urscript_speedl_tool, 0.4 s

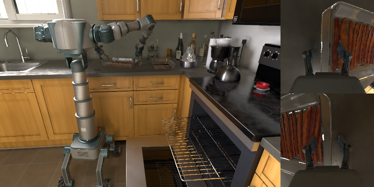R -34 400 1693, -12 84 52, 92 30 -26, 66. L -389 387 1806, 39 83 39, 91 -30 -27, 66. Base. Camera 1347, 0 41 91, 100 0 0

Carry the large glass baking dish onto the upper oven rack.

speedl(in_tool([0.000, 0.000, -0.001, 0.00, -0.01, 0.00]), a=5) # right
rq_move(210) # right
speedl(in_tool([0.002, -0.001, 0.000, -0.01, -0.01, 0.02]), a=5) # left
rq_move(232) # left
set_base([0.000, 0.000, 0.000])
